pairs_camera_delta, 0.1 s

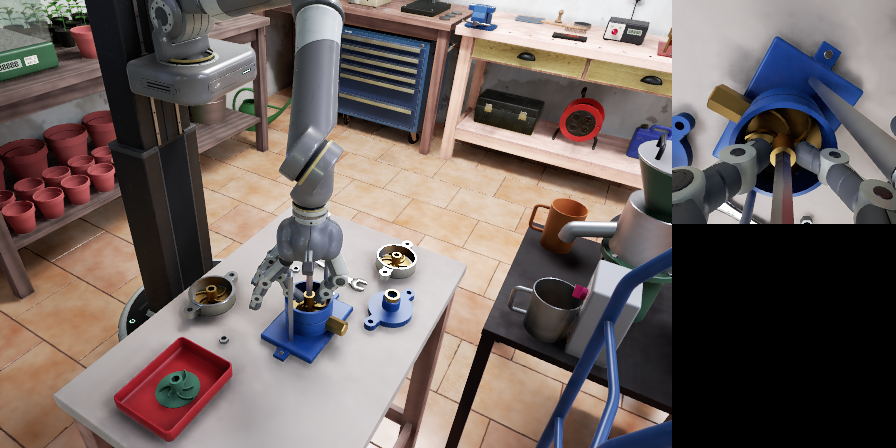R -51 129 902, -5 82 58, -100 -6 1, 16, tips 0 -22 175, 30 95 176, 0 18 178, -30 103 173. Camera 713, 5 -82 -58

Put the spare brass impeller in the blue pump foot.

position x=+0 y=-3 z=-2 grip=+5 thumb thumb_x=+0 thumb_y=-3 thumb_z=-1 index index_x=+0 index_y=+0 index_z=+0 middle middle_x=+0 middle_y=+3 middle_z=-1 ring ring_x=+0 ring_y=+0 ring_z=+0
